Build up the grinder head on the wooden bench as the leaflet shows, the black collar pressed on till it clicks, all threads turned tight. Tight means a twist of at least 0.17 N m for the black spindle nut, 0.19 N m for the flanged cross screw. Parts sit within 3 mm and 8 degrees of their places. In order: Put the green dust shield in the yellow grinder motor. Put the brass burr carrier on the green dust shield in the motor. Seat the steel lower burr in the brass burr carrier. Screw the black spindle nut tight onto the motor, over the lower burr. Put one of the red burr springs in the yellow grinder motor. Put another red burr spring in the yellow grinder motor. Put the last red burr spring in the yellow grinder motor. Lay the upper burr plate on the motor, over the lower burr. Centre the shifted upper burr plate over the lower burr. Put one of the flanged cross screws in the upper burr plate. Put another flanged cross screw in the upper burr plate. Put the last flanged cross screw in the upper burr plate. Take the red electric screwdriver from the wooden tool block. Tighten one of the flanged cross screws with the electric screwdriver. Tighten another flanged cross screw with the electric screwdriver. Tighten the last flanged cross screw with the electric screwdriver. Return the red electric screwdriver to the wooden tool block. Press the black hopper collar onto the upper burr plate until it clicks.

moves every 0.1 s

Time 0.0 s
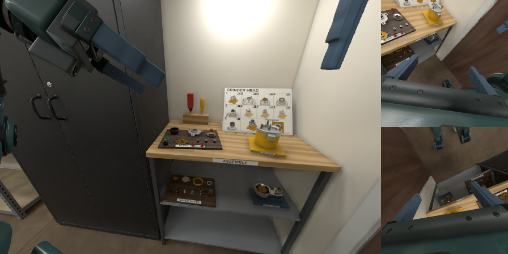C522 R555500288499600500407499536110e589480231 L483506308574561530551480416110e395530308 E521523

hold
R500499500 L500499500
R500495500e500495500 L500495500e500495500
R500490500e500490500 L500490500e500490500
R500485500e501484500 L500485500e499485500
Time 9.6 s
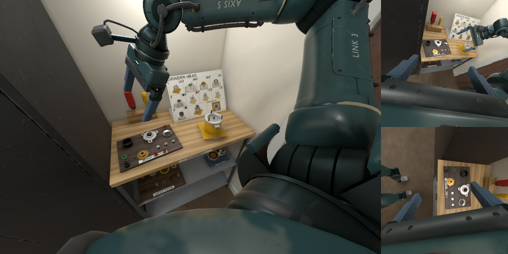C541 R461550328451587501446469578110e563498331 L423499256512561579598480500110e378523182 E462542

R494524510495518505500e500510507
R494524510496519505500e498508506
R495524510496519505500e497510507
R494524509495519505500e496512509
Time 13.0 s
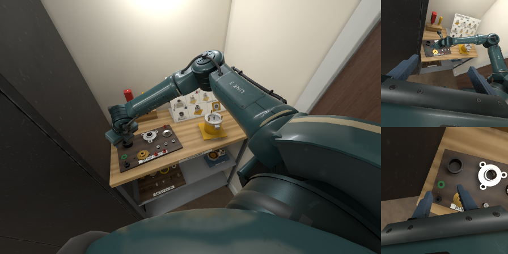C541 R421613348460588526555500584050e511533341 L423500256512561579598480500110e378523182 E462542

R470545501498496496500
R479543501498497497500
R487538501498498497500
R494529501
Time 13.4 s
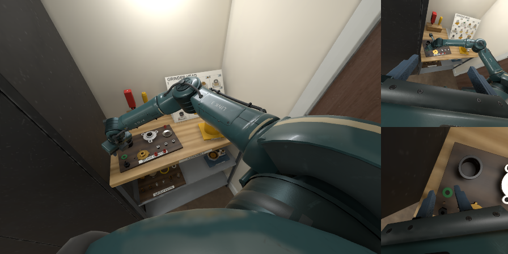C541 R412631349463590522551500586042e499547335 L423500256512561579598480500110e378523182 E462542

R498520500500499499500
R500510500
hold
hold
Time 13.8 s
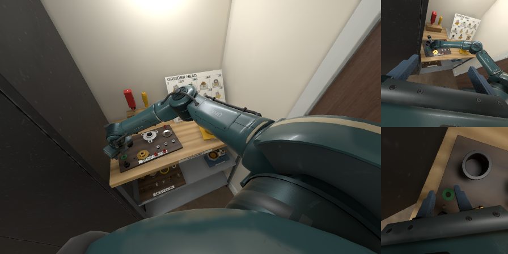C541 R411636349464591521550500587042e497551333 L423500256512561579598480500110e378523182 E462542

hold
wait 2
R501500501
hold
hold
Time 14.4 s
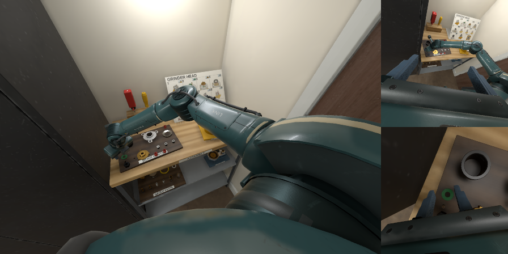C541 R411636349464591521550500586042e498551333 L423500256512561579598480500110e378523182 E462542

hold
R500501500
R501503501
R501505501
R501505502
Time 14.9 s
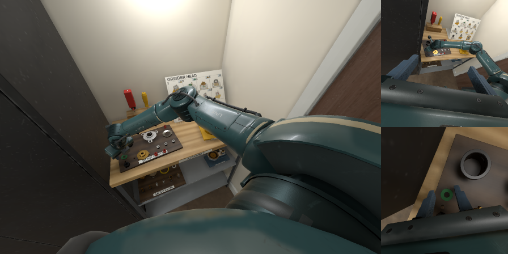C541 R412637349464591521550499586042e498552333 L423500256512561579598480500110e378523182 E462542

R501505501
R501506501
R501506500
R500506500
